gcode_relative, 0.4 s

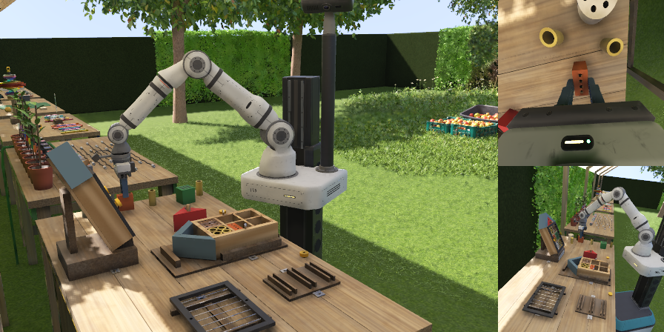R 477 -412 80, -1 1 -100, -56 -83 0, 27. Base. Camera 1599 877 594, -81 -53 -25, -54 84 -2

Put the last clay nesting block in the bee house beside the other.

G91 G1 X17.7 Y67.8 Z47.4 A0.0 B0.0 C10.2 S0.0
